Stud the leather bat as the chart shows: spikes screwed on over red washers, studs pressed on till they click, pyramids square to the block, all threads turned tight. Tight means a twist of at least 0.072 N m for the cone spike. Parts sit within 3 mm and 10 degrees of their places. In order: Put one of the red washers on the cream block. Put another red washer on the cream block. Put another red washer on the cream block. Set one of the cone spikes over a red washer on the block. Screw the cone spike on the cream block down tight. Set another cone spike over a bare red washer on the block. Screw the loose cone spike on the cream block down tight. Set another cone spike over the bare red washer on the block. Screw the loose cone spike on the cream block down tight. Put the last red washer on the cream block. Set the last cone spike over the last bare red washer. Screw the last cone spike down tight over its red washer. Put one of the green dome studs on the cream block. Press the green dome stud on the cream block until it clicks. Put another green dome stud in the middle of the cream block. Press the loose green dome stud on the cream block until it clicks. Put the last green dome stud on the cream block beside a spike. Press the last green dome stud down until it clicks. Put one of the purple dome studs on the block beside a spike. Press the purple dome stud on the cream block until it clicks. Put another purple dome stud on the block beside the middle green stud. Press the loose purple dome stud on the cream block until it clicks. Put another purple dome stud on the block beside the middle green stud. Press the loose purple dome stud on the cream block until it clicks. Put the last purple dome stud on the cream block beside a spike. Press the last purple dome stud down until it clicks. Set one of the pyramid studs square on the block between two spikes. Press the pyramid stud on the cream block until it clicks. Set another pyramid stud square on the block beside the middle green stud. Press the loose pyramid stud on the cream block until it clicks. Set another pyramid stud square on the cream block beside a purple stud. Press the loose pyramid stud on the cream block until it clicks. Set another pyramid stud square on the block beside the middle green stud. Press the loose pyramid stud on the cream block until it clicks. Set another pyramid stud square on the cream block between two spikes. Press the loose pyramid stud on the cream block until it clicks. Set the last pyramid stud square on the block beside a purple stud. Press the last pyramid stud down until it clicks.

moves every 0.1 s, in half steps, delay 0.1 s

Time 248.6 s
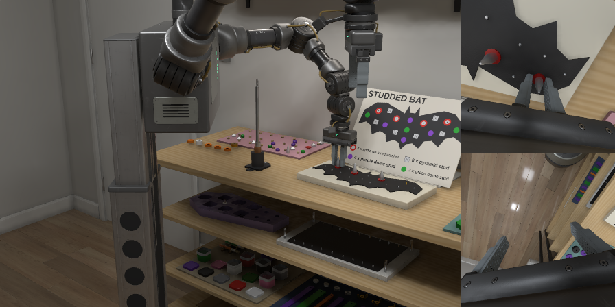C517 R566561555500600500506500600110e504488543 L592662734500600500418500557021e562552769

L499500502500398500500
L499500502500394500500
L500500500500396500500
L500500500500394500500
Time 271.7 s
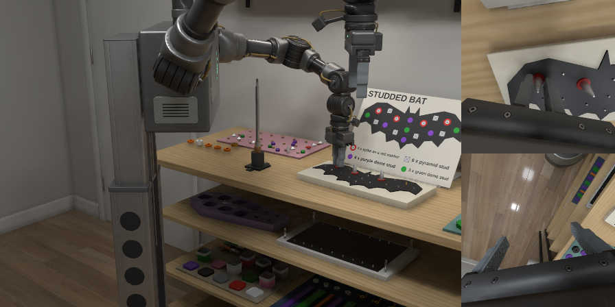C517 R566561555500600500506500600110e504488543 L592662735500600500567500425021e557568777

L500500500500394500500
L500500500500394500500e500502500
L500500500500396500500
L498498499500396500500e501500498
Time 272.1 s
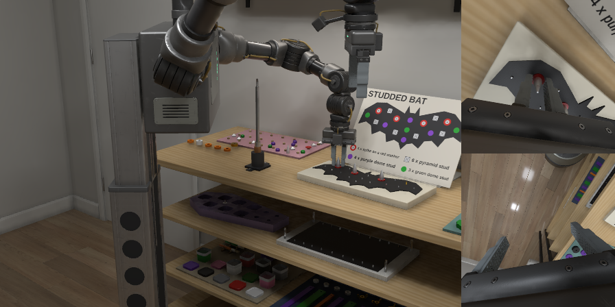C517 R566561555500600500506500600110e504489543 L592662735500600500600500494021e556569777

L498500499500394500500e501498498
L500500500500394500500
L500500500500394500500e501498498
L500500500500394500500
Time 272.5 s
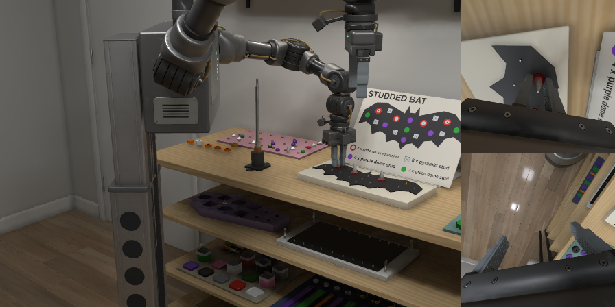C517 R566561555500600500506500600110e504488543 L592662735500600500576500566021e556570777

L500500500500394500500e500502500
L499500502499394502500e501498498
L500498500500402500500
L500500500500438500500e501498498
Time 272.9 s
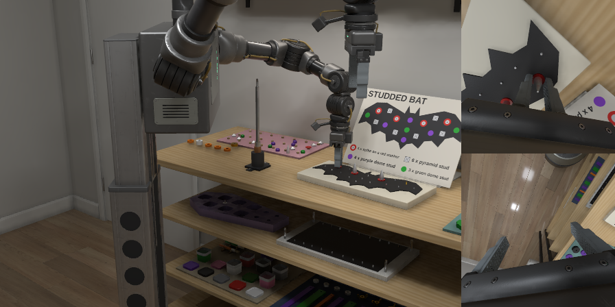C517 R566561555500600500506500600110e504488543 L592662735500600500509500600021e556570777

L497502500
hold
L500498500500500500479
hold
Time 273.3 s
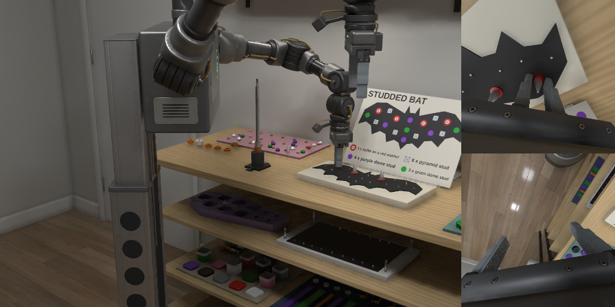C517 R566561555500600500506500600110e504488543 L592662735500600500499500600021e556569777

hold
hold
hold
hold
L500500500500508500500
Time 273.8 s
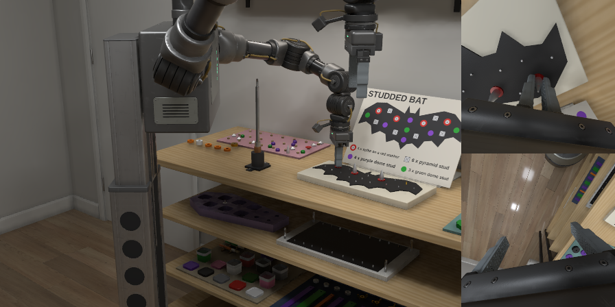C517 R566561555500600500506500600110e504488543 L592662734500600500499500600013e556569777

L500500500500544500500
L500500500500582500500
L500500500500602500500
L500500500500606500500
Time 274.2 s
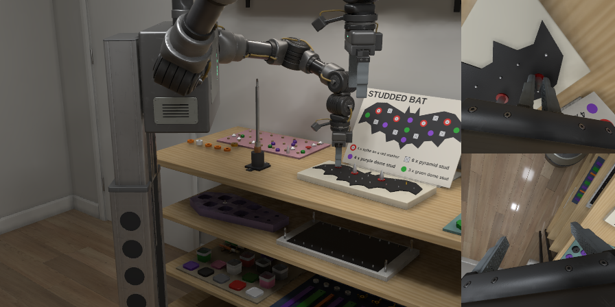C517 R566561555500600500506500600110e504488543 L592662734500600500538500592013e557568776

L500500500500606500500e507478495
L500500500500606500500
L500500500500606500500
L500500500500606500500
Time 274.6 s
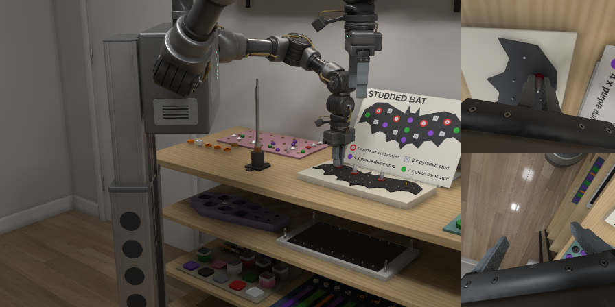C517 R566561555500600500506500600110e504489543 L592662734500600500595500530013e558564776

L500500500500606500500e506476490
L500500500500606500500
L500500500500606500500
L500500500500606500500
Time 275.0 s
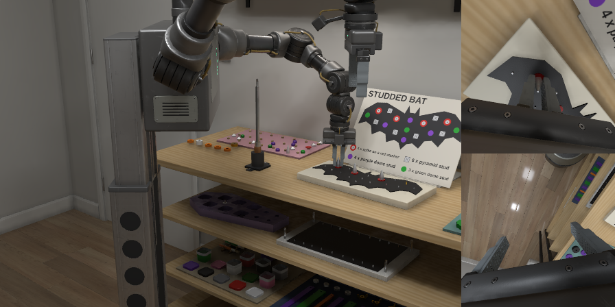C517 R565561555500600500506500600110e504488542 L592662734500600500589500455013e559559774

L500500500500608500500
L500500500500606500500e508478488
L500500500500606500500
Re499504502 L500500500500606500500e503492497
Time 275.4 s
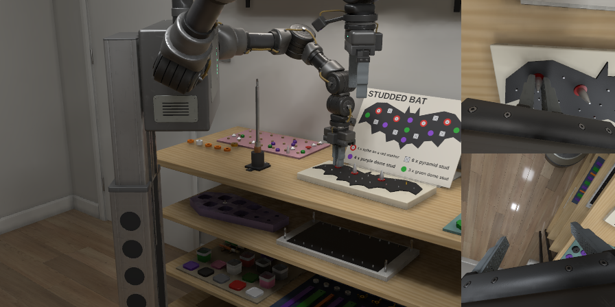C517 R566561555500600500506500600110e504488542 L592662734500600500540500408013e561555772

L500500500500606500500
Re500502500 L500500500500606500500e497504503
L500500500500606500500
Re500500500 L500500500500606500500e499502502
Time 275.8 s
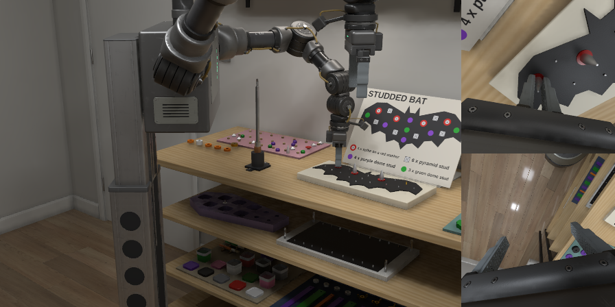C517 R566561555500600500506500600110e504489543 L592662734500600500464500407013e561555771

L500500500500606500500
Re500500500 L500500500500606500500e499502504
L500500500500606500500
Re500500500 L499500502499606502500e499504504
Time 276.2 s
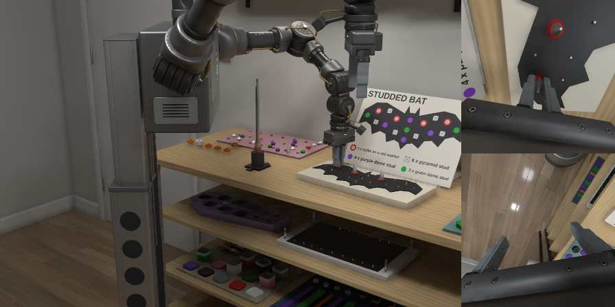C517 R566561555500600500506500600110e504489543 L592662734500600500405500468013e561555771

L500498500500606500500
L500500500500608500500
L500500500500608500500
L500498500500600500510
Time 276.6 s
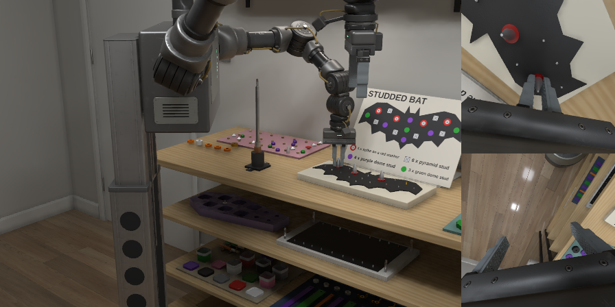C517 R566561555500600500506500600110e504489543 L592662734500600500410500544013e561553770

L500498500500564500508
hold
hold
hold
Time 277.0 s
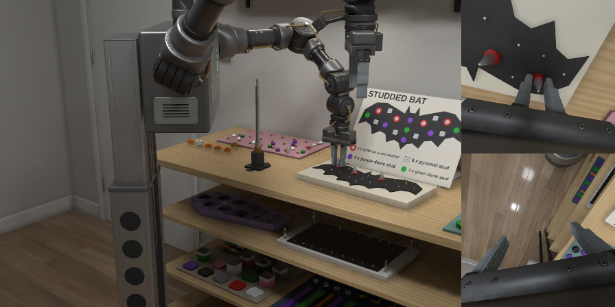C517 R566561555500600500506500600110e504489543 L592662734500600500426500567021e562552769

hold
L500488500
L499472502
L498450509500498500500
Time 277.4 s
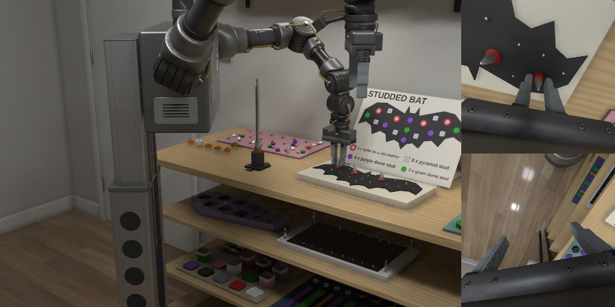C517 R566561555500600500506500600110e504489543 L592658735500600500425500567021e561550770

L495438522500492500503
L487446552500482500500
L480466583500472500500e454492576
L477486601499466502500e445512587
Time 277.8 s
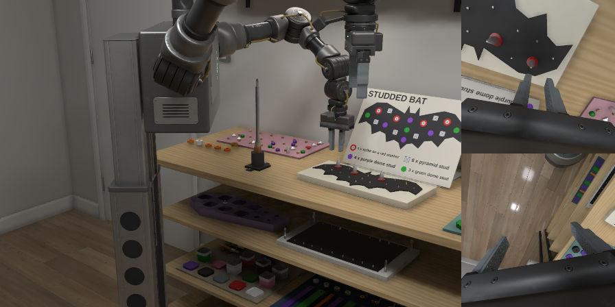C517 R566561554500600500506500600110e504489543 L589649745501600500418500557024e554544781

L476496606499464502503
L477500607502464501500
L476502603502464501500e440518567
L476498603500464500500e435518568
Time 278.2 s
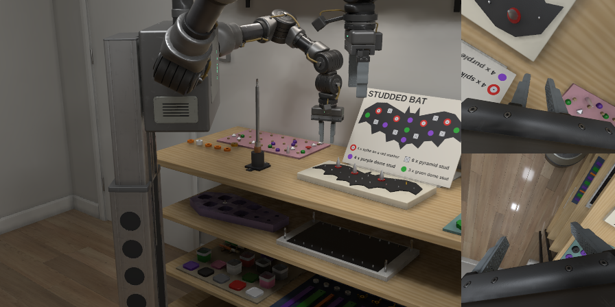C517 R566561555500600500506500600110e504488542 L584648770500600500405500530027e542546797

Re498496506 L473500606500464500504
L476500606500466500500
L476502606500464500500
L479500602501464498500
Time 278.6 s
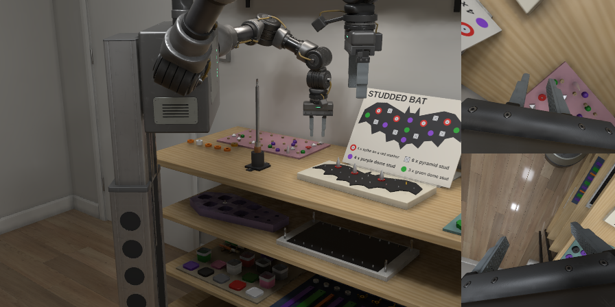C517 R566561555500600500506500600110e504488543 L579648789500600499400500508031e529549808

L477508598503466500500
L481526578502474501500
L486542556500480500503
L494544532
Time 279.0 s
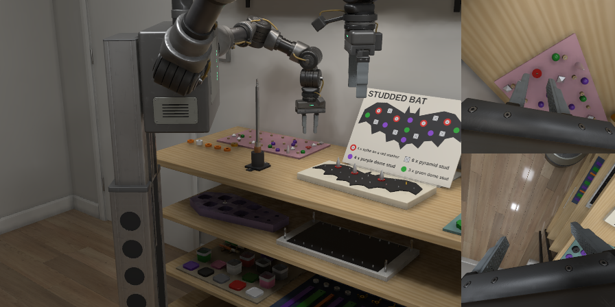C517 R566561555500600500506500600110e504488543 L575653806500600499401500487031e523553812

L498534512e508506496
L500518500e508500496
hold
hold
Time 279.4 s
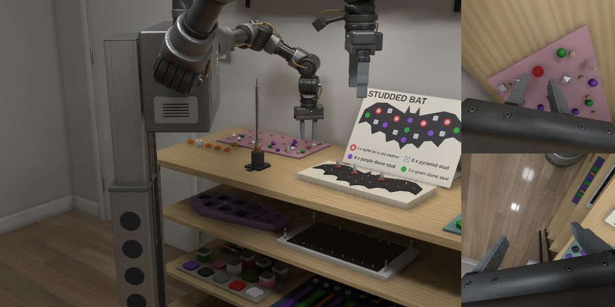C517 R566561555500600500506500600110e504488543 L575658808500600500401500486034e524554812

hold
hold
hold
hold
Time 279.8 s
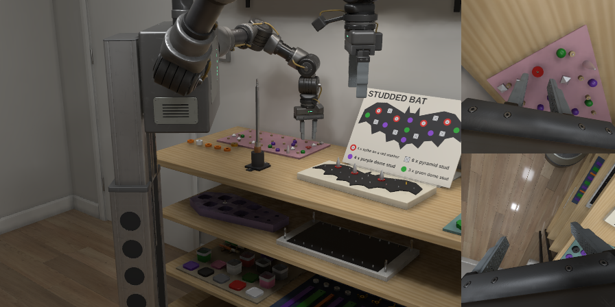C517 R566561555500600500506500600110e504488543 L575658808500600500401500486034e524554812

hold
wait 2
L501500498
hold
hold
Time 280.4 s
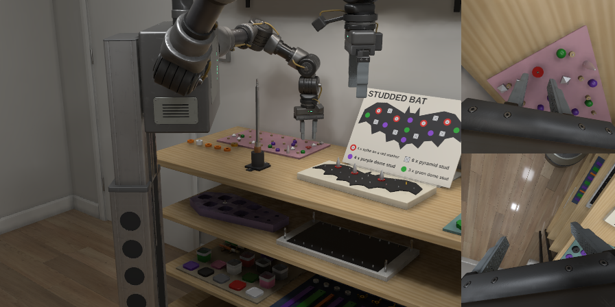C517 R566561555500600500506500600110e504488543 L575658808500600500401500486034e524554811

hold
L500510500
L501522498
L503532497
L501536498
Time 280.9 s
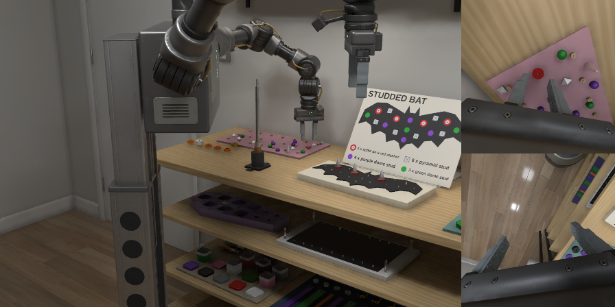C517 R566561555500600500506500600110e504488543 L575662807500600500401500486034e526556810

L500530500
L500518500
L500508500
hold
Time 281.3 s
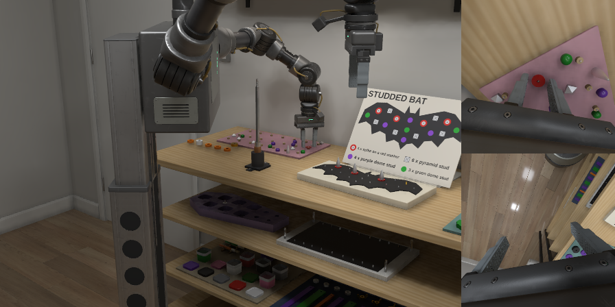C517 R566561555500600500506500600110e504488543 L576666807500600500401500486034e527558809

hold
L500500500500498500485
hold
hold
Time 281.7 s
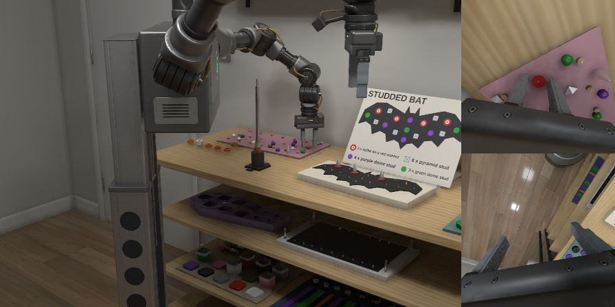C517 R566561555500600500506500600110e504488543 L576667807500600500401500486032e527558809

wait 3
L500500500500500500495
hold
hold
L500486500
L500472500
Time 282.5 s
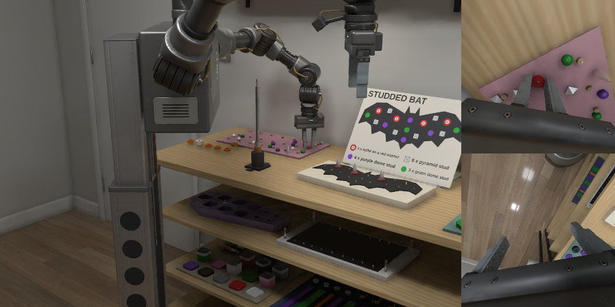C517 R566561555500600500506500600110e504488543 L576665807500600500401500486023e527558810

L498450499
L501434493
L511428472502502501500
L520436449502504501500
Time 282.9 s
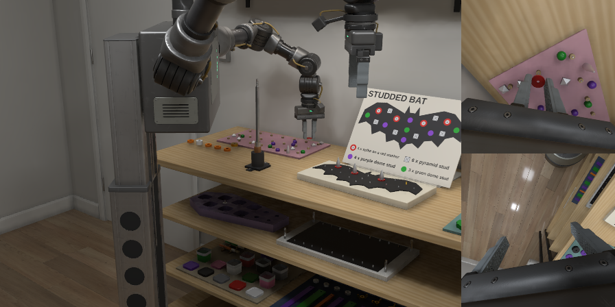C517 R565561555500600500506500600110e504488543 L577652804501600500401501486023e524552812

L531460424
L536484408499504502500
L538498403499506502500
L538500403e560496451
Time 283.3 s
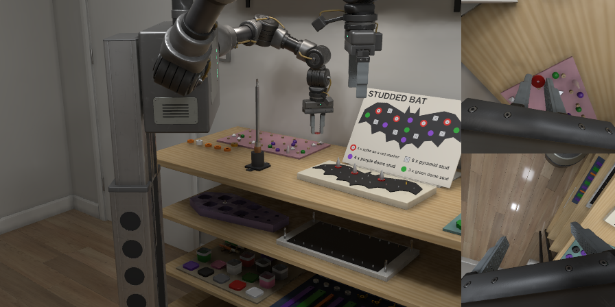C517 R566561555500600500506500600110e504488543 L585648785500600500401500490023e533550805

L536500405500504500500e561494447
L536500405500506500500
L538500403
L538500403498504499500
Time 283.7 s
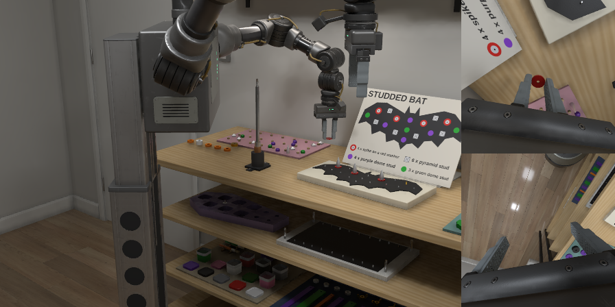C517 R566561555500600500506500600110e504488543 L591648767500600500400500492023e546549793

L538498403498506499500
L536500408
L533500418500504500500
L527500428
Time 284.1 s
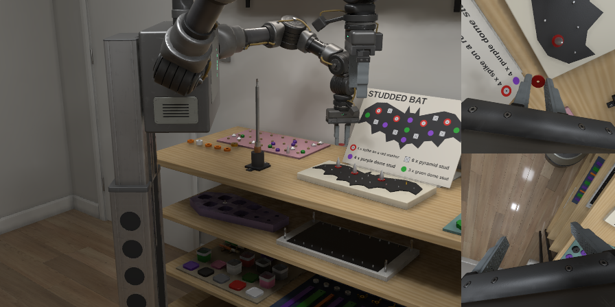C517 R566561555500600500506500600110e504488543 L599648747500600500400500496023e556550780

L520500449500502500500
L513500466500502500500
L504498485
hold
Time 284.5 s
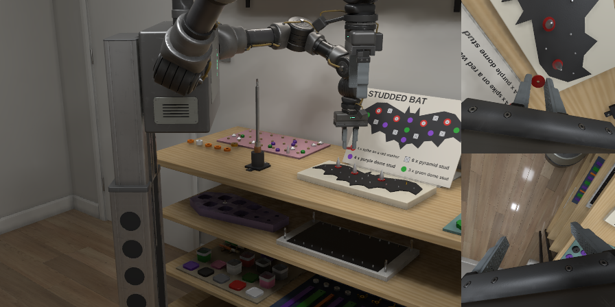C517 R566561555500600500506500600110e504488543 L602648739500600500400500497023e560551773

hold
L500500500
B500500499
B500500491
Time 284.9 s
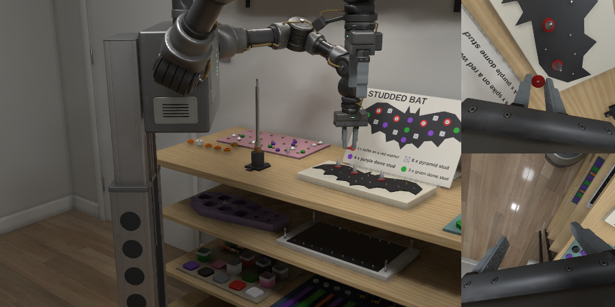C517 R565561555500600500507500600110e504488543 L602648739500600500400500497023e560551773

B500500475
R497500497 L500498497 B500500457
B500500444
R496502492 L500498493 B500500436
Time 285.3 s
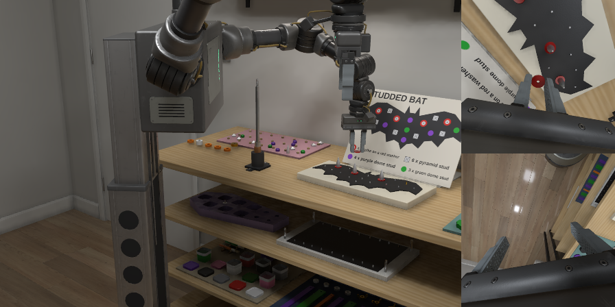C517 R549561541500600500520500598110e489488538 L611648718500600500401500511023e571551760

L501498496 B500500433
B500500438
B500500448
B500500463
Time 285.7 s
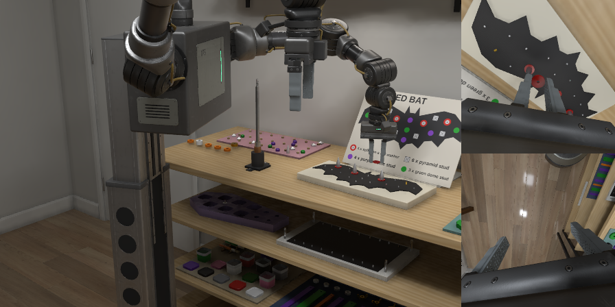C517 R528561526500600500535500594110e465488534 L617648692500600500404500526023e586551737

L500500504 B500500480
R503498503 L500502504
R505498504 L502502505498500499500
hold
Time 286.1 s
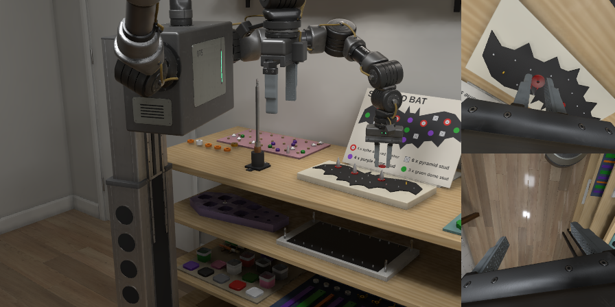C517 R523561525500600500538500592110e461488533 L618648687500600500404500530023e589551733

L499500502
hold
hold
hold
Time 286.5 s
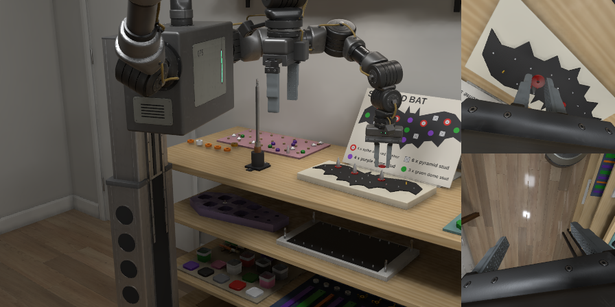C517 R523561524500600500538500592110e461488534 L618648687500600500404500530023e589551733

hold
L502500501500498500500
L508500501500488500500
L517500500500478500500
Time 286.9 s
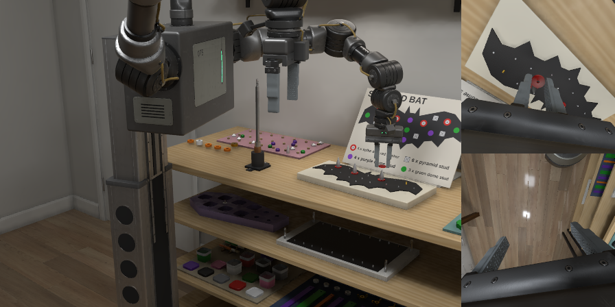C517 R524561525500600500538500592110e461488534 L619648687500600500403500524023e589551733

L523500501500470500500
L526500499500466500500
L528500500500466500500
L527500502500466500500
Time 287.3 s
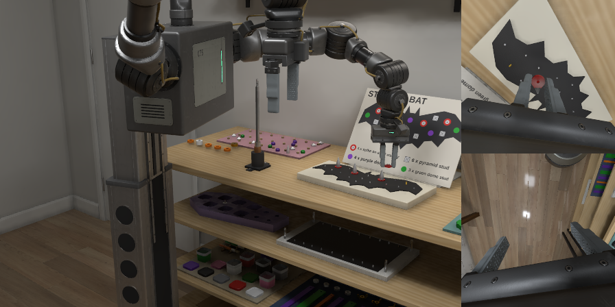C517 R524561525500600500538500592110e461488534 L624648687500600500400500503023e589553730

L527500502501466498500
L527500502501466498500
L528500500500466500500
L528500500500466500500
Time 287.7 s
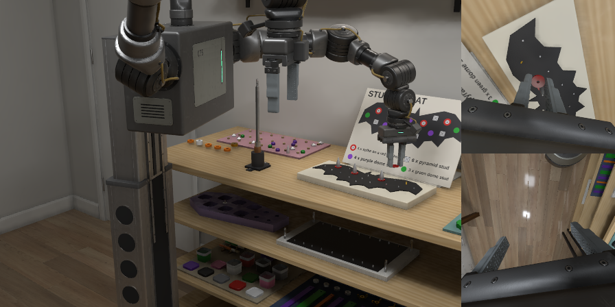C517 R524561524500600500538500592110e461488534 L631648688500600500403500475023e589555727

L526502499500466500500
L525504501501466498500
L527508502501466498500
L525514501500466500500
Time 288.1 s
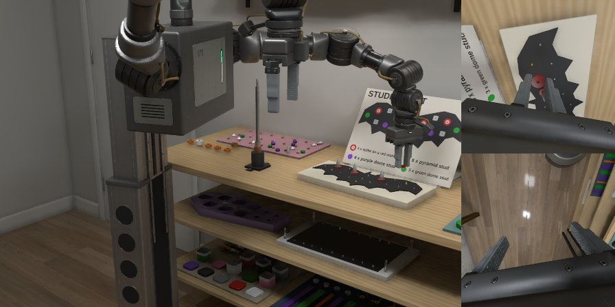C517 R524561525500600500538500592110e461488534 L636649688500600500411500454023e589558722

L519518501500476500500
L513520501501486498500
L504514500
hold
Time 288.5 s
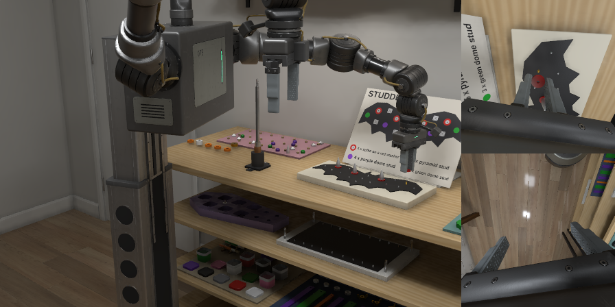C517 R524561524500600500538500592110e461488534 L638653688501600500418501443023e589561717

hold
hold
L500508500
L500520500
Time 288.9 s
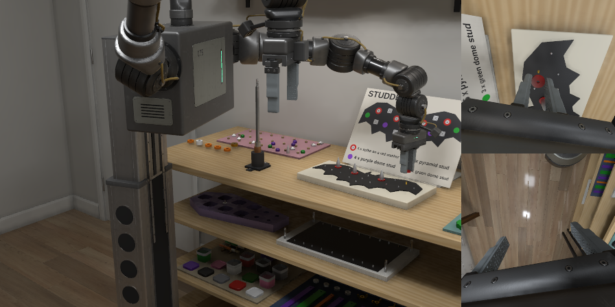C517 R523561524500600500538500592110e461488534 L638654688501600500418501443023e589562717

L500532500
L501536498
L501528498
L500520500
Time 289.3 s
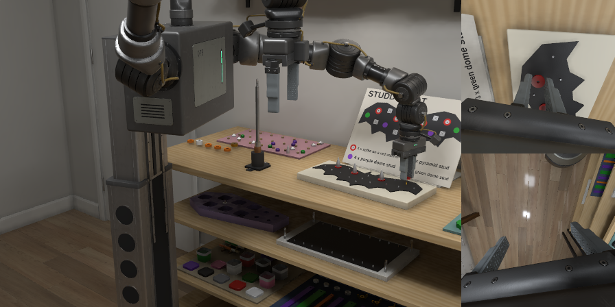C517 R524561524500600500538500592110e461488534 L638661688500600500418501443023e589566715

L500512500
L500510500
hold
hold
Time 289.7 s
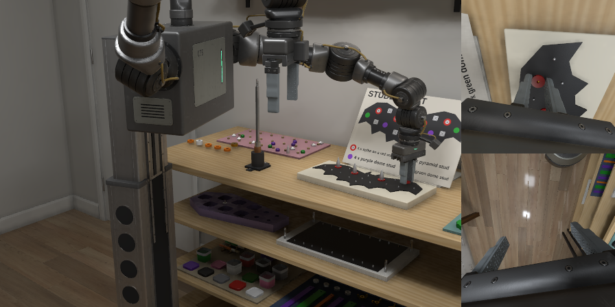C517 R524561524500600500538500592110e461488534 L639662688501600500418501443023e588568714

hold
L500502500
L500506500
L497508501
L499506502
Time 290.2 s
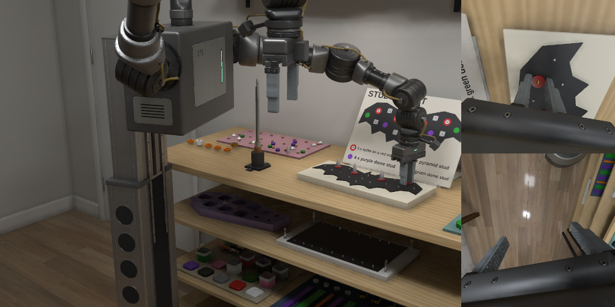C517 R524561524500600500538500592110e461488534 L638663688501600500418501443023e588568714

hold
L500502500
hold
L500502500499500502500
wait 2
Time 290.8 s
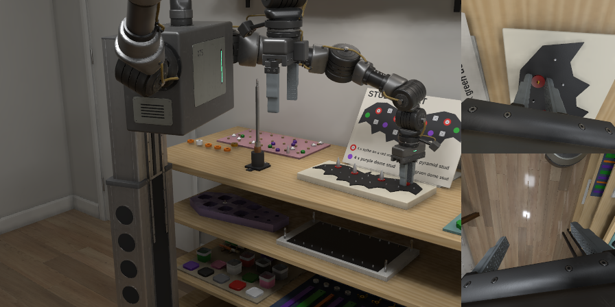C517 R523561524500600500538500592110e461488534 L638664688500600500418500443023e588569713

L500500500
L500500500500500500510
L502500501500500500509
hold
hold
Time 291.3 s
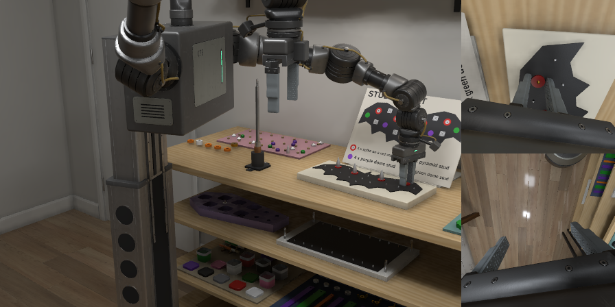C517 R524561524500600500538500592110e461488534 L639664688500600500418500443032e588569713

hold
hold
L500484500
L497468501
L495444507500498500500
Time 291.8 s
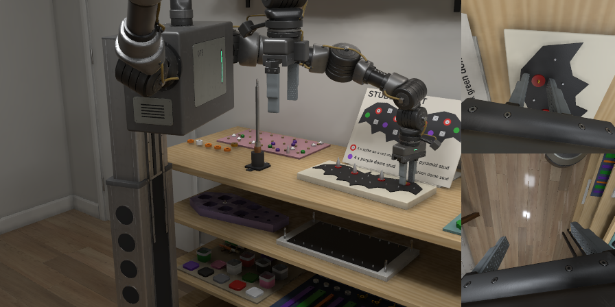C517 R524561524500600500538500592110e461488534 L639660688500600500418500443032e589566714

L487432516500494500500
L466440543500484500500
L445462569500474500500e490466623
L434480586499468502500e481478630
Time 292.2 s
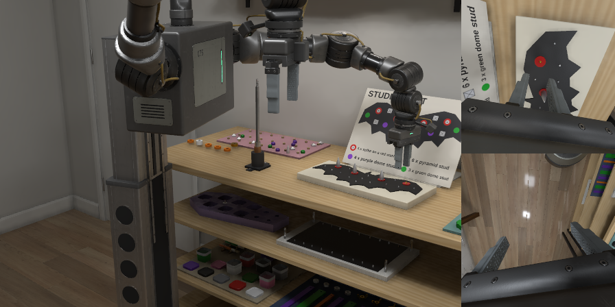C517 R524561524500600500538500592110e461488534 L630648698501600500427501432032e589557733

L431496589499468502497e475488619
L431502589499468502500e465500615
L430502584499466502500e460500607
L430502586499466502500e453502604
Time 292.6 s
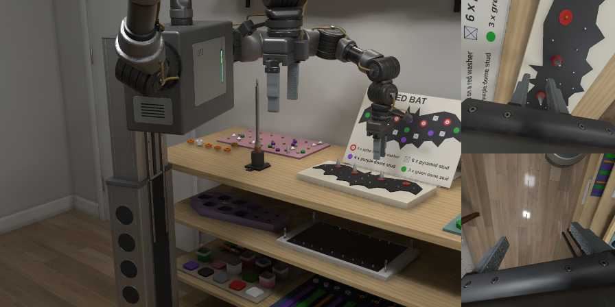C517 R524561525500600500538500592110e461488533 L617648715500600500443500418029e582556758

L431498589500466500500
L428500590500468500500
L431500587499468502500
L431502589501468503500
